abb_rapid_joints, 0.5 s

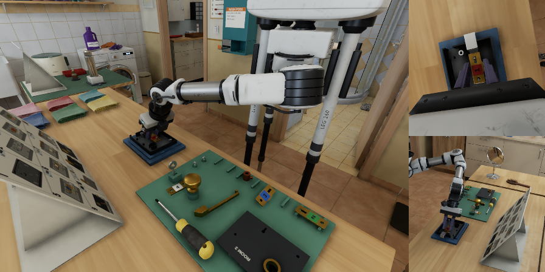R joints -21 105 96 110 67 50 21, 610 -368 36, -11 -49 -87, -98 22 0, 29. Torso joints 599. Base. Camera 1050 165 435, -70 -48 -52, -56 83 -1
MoveAbsJ [-21.2,105.4,96.4,109.7,67.3,50.4,20.6], vmax, fine, tool0;
g_MoveTo 28.9;
Set_torso [599.1];
Set_base [0.0,0.0,0.0];

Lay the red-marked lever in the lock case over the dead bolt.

g_MoveTo 43.9;
Set_base [-0.1,0.0,0.0];
